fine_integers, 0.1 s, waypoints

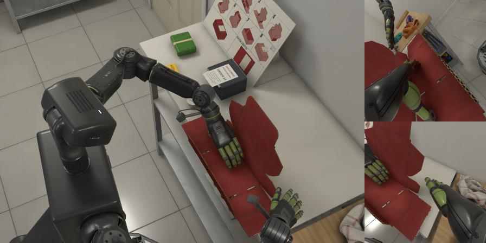R 519 -163 918, -15 38 -91, 93 37 0, 29, tips 55 104 74, 27 144 97, 4 153 102, -18 145 97, -40 123 85. L 488 145 846, 16 -1 -99, -11 99 -3, 96, tips 15 37 105, 21 -130 107, 4 -130 108, -13 -131 104, -31 -125 84. Base. Camera 89 -696 2244, 18 58 -80, 95 -32 -2
51912,-16290,91772,-15571,-22898,-3326,2942,5522,10397,7437,2651,14383,9682,449,15296,10214,-1798,14504,9724,-4012,12302,8512,48761,14480,84618,-1608,29802,-273,9600,1486,3739,10456,2128,-12977,10712,394,-12989,10841,-1275,-13088,10447,-3056,-12462,8370,0,0,0

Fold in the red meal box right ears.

52033,-16281,91700,-15518,-22996,-3302,7931,7845,3162,10690,2279,13586,10378,449,14105,10697,-1489,13894,10135,-3662,12352,8462,48318,14745,82867,-1358,30003,62,9600,1541,2834,11256,2103,-12960,10705,857,-11494,11618,-1237,-13133,10446,-3091,-12545,8294,-20,29,1
